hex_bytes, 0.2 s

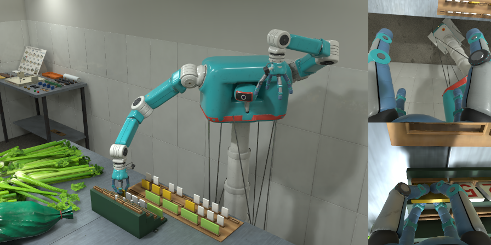R -309 1019 1683, 1 100 -9, 10 -9 -99, 5, tips 0 -9 121, 10 0 122, 0 9 123, -9 0 122. L 366 442 1504, 0 100 0, -99 0 -14, 126, tips 0 73 123, 73 0 123, 0 -73 123, -73 0 123. Base. Camera 1063, 0 36 93, 100 -1 0

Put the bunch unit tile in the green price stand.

800800800800800800F4E7FA73C87693A7FA8E17F393B8E16DF7FA8D4800800800800800800000800800800800800800800800800800800800800800800
